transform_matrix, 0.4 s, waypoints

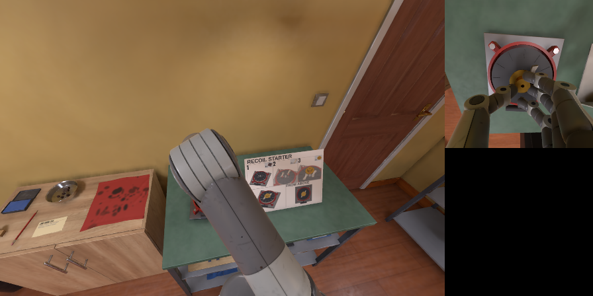R 507 318 91, -1 0 -100, 23 -97 0, 17, tips 0 -14 173, 30 15 176, 0 26 179, -30 8 175. Base. Camera 23 168 850, 74 11 -66, 14 -99 0
matrix: 0.973 0.232 -0.006 0.507 0.232 -0.973 -0.002 0.318 -0.006 0.000 -1.000 0.091; gripper: 0.017; thumb: 0.000 -0.014 0.173; index: 0.030 0.015 0.176; middle: 0.000 0.026 0.179; ring: -0.030 0.008 0.175
base: 0.000 0.000 0.000

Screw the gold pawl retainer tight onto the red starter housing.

matrix: 0.974 -0.226 -0.002 0.511 -0.226 -0.974 -0.001 0.324 -0.002 0.002 -1.000 0.091; gripper: 0.003; thumb: 0.000 -0.001 0.167; index: 0.030 0.009 0.174; middle: 0.000 0.007 0.173
